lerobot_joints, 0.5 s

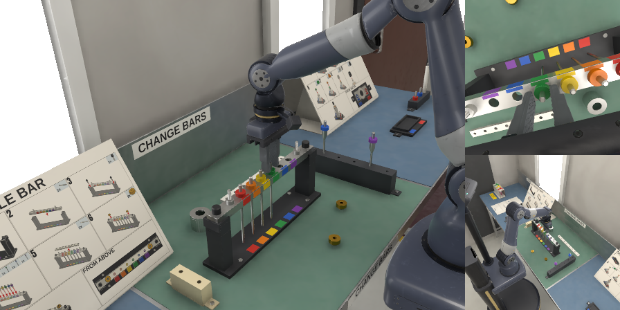R joints -12 28 89 0 63 12, 484 89 172, 1 0 -100, -1 100 0, 24. Torso joints 530. Base. Camera -71 863 712, 58 -67 -47, -77 -63 -6
{"j1.pos": -12.0, "j2.pos": 27.6, "j3.pos": 88.5, "j4.pos": -0.3, "j5.pos": 63.5, "j6.pos": 11.7, "grip.pos": 22, "t1.pos": 529.7, "forward.pos": 0.0, "left.pos": 0.0, "turn_left.pos": 0.0}

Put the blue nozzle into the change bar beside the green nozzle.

{"j1.pos": -7.4, "j2.pos": 23.4, "j3.pos": 84.8, "j4.pos": -0.3, "j5.pos": 71.4, "j6.pos": 7.1, "grip.pos": 22, "t1.pos": 529.6, "forward.pos": 0.0, "left.pos": 0.0, "turn_left.pos": 0.0}
